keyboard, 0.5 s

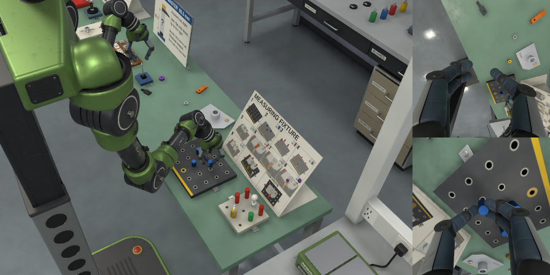R 22 1297 1109, 0 100 0, -100 0 0, 9, tips 0 -12 145, 12 14 146, -12 13 146. L -275 1037 1462, 0 100 0, 100 0 8, 32, tips 0 25 146, 12 -24 147, -12 -24 146. Base. Camera 1367, 0 72 69, 100 0 0

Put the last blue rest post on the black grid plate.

R> d1 f6 k1 j2 x9
